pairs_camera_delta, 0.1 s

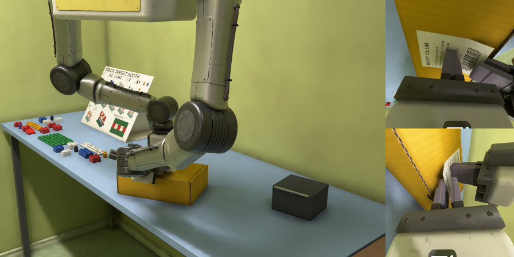R -108 117 1292, 30 18 94, 15 -98 14, 9. L -88 110 1346, 0 96 27, -34 25 -91, 0. Base. Camera 556, 1 -96 -27

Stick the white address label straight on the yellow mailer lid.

R: position x=-6 y=+0 z=-19 grip=+1 | L: position x=+0 y=+6 z=+2 rotation rx=+0.1 ry=+0.0 rz=+0.0 | base forward=+0 left=+0 turn_left=+0.0
